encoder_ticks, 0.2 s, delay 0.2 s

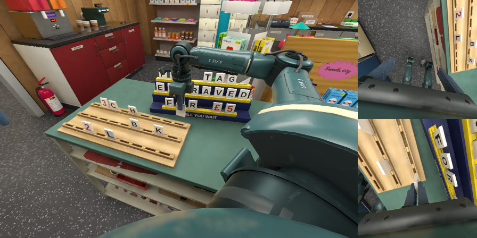R joints 92 73 -88 103 -89 93 6, 430 -385 126, 0 0 -100, 42 -91 0, 6. L joints 125 28 -101 89 -60 97 -120, 448 107 307, 0 0 -100, 0 -100 0, 110. Torso joints 336. Base. Head -43 41. Camera 91 -57 471, 55 -51 -66, -68 -73 0
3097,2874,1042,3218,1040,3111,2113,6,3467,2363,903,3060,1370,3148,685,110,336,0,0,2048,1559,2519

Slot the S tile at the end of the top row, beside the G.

3248,2923,1065,3113,1089,3281,2368,0,3468,2362,903,3059,1370,3149,684,110,335,0,0,2048,1559,2519
